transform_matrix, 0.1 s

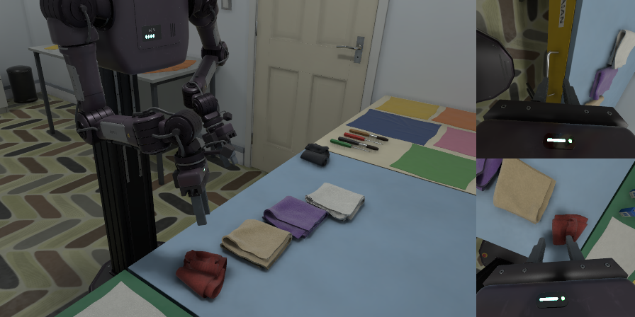R 481 -219 912, 25 0 -97, 54 -83 14, 42. L 272 148 835, 53 0 -85, 85 -1 53, 28. Base. Camera 984 -766 1425, -53 72 -45, 80 60 2
right matrix: 0.805 0.539 0.246 0.481 0.557 -0.831 -0.003 -0.219 0.203 0.140 -0.969 0.912; gripper: 0.042
left matrix: 0.007 0.848 0.530 0.272 1.000 -0.006 -0.004 0.148 0.000 0.530 -0.848 0.835; gripper: 0.028
base: 0.000 0.000 0.000

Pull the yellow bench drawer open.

right matrix: 0.805 0.539 0.246 0.481 0.557 -0.831 -0.003 -0.220 0.203 0.139 -0.969 0.912
left matrix: 0.007 0.847 0.531 0.277 1.000 -0.006 -0.005 0.146 -0.001 0.531 -0.847 0.801
